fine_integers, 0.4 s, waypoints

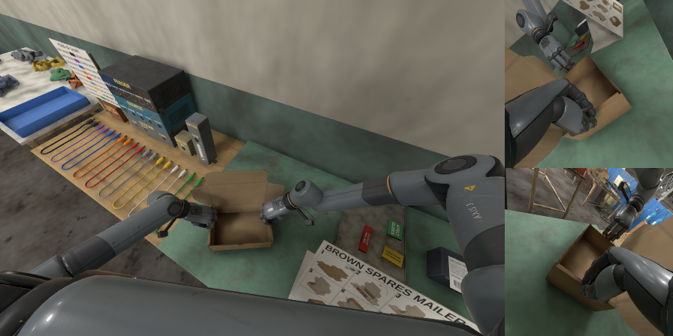R 400 -34 873, 0 1 -100, -19 98 1, 0, tips 17 36 124, 24 50 121, 6 53 122, -14 58 121. L 354 219 871, 3 0 -100, -19 98 -1, 0, tips 17 -37 123, 24 -51 122, 6 -53 121, -14 -57 121. Base. Camera 115 8 1590, 60 7 -79, 12 -99 0
40017,-3412,87305,-3001,31235,194,0,1698,3608,12359,2387,5047,12138,560,5314,12199,-1354,5792,12117,35365,21883,87097,-2969,30933,-93,0,1676,-3651,12334,2386,-5058,12187,560,-5285,12149,-1350,-5733,12056,0,0,0

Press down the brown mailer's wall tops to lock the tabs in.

40091,-4041,86260,-3045,31251,-25,2278,1698,3199,12362,2583,7430,12719,560,7112,12672,-1354,6192,12117,35284,22179,86229,-3012,31148,112,2427,1677,-3151,12434,2591,-7520,12732,560,-7247,12895,-1454,-6379,12100,2,0,-6
